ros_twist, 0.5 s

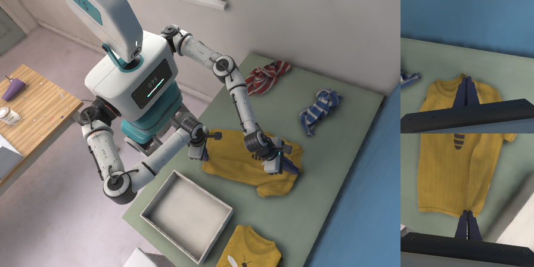R 385 -73 59, 1 0 -100, 38 -92 0, 3. L 726 64 61, 55 22 -81, 38 -93 0, 3. Base. Camera 770 -321 1004, -43 30 -85, 80 57 -20

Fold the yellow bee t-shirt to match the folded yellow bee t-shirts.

right_twist: {linear: {x: 0.003, y: -0.016, z: 0.133}, angular: {x: 0.00, y: 0.01, z: 0.25}}
right_gripper: {position: 0.002}
left_twist: {linear: {x: -0.021, y: 0.036, z: 0.131}, angular: {x: 0.00, y: -0.01, z: 0.24}}
left_gripper: {position: 0.000}
cmd_vel: {linear: {x: 0.000, y: 0.000}, angular: {z: 0.000}}
